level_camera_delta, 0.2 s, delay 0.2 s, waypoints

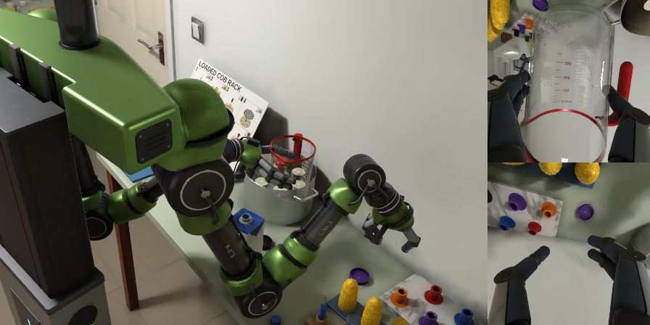R 375 837 891, 19 94 29, -83 0 55, 58, tips 0 -38 146, 12 36 147, -12 37 146. L 146 782 1103, 94 32 -11, 11 0 99, 110, tips 0 61 146, 12 -64 147, -12 -68 147. Base. Camera 1902, 2 57 82, 100 -3 0

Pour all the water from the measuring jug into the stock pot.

R500500500500500500501t500500500i500500500m500501500 L528574422500545500485t500476502i500520502m500517504 B500500500
